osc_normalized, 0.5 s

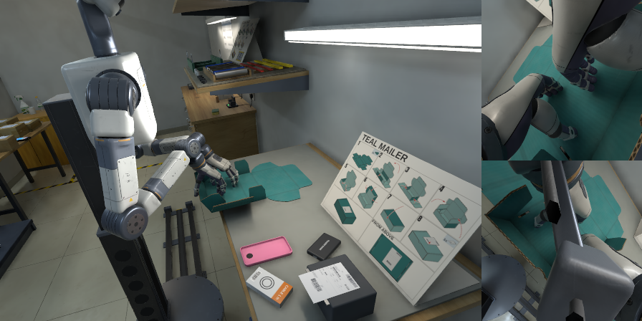R 265 -34 955, -26 -8 -96, 93 25 -27, 86, tips 13 -5 123, 21 96 125, 4 96 125, -12 97 122, -27 96 107. L 343 42 930, 2 -1 -100, -86 51 -2, 82, tips 15 3 124, 21 -95 126, 3 -94 125, -12 -97 122, -27 -97 106. Base. Camera 223 -959 1540, 18 87 -45, 96 -26 -11

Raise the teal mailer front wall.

[0.100, 0.031, -0.066, -0.114, 0.407, 0.104, -0.47, 0.010, 0.018, 0.004, 0.000, 0.000, 0.000, 0.000, 0.000, 0.000, 0.000, 0.000, 0.000, 0.000, 0.000, 0.000, 0.010, 0.003, 0.081, 0.000, 0.000, 0.000, -0.79, -0.002, 0.026, 0.002, 0.000, -0.018, 0.005, 0.002, -0.025, 0.007, 0.000, -0.017, 0.000, -0.003, -0.009, -0.006, 0.000, 0.000, 0.000]
